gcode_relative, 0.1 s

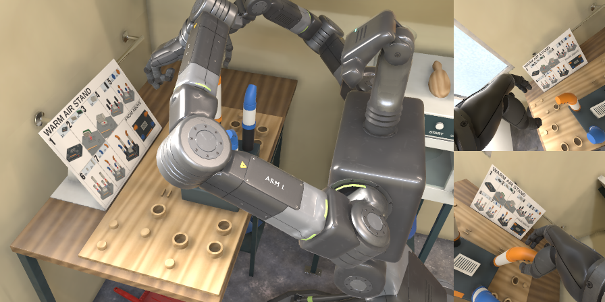R 466 -308 366, 0 -1 -100, 100 0 0, 42, tips 15 18 125, 23 75 125, 6 75 125, -10 40 65, -21 39 58. L 463 -17 461, 0 -3 -100, -100 3 0, 70, tips 15 -4 124, 24 -89 126, 7 -90 126, -10 -40 66, -21 -39 59. Base. Camera 90 770 1009, 23 -72 -65, -95 -31 0

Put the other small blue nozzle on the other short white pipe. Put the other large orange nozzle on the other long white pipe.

T1 G91 G1 X1.9 Y-0.4 Z7.0 A0.0 B0.0 C0.0 S49.6
T1 M100 (thumb) 0.1 -5.1 0.0
T1 M100 (index) 0.2 6.3 1.0
T1 M100 (middle) 0.0 5.7 1.4
T2 G91 G1 X0.0 Y0.0 Z0.0 A0.0 B0.0 C0.0 S70.1
